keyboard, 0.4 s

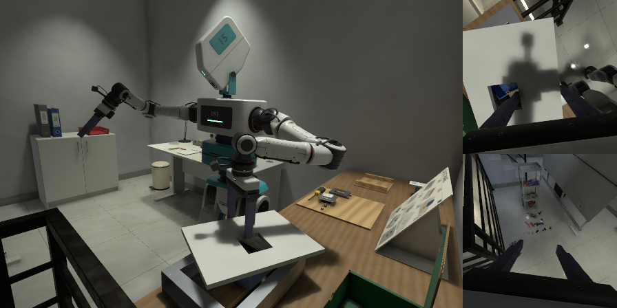R -683 178 1078, -61 76 -21, -32 0 95, 88. L 41 376 654, 0 100 1, -43 -1 90, 107. Base. Camera 1296, 1 23 97, 100 -4 0

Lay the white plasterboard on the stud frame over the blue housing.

L> a27 f2 s40 q16 x10
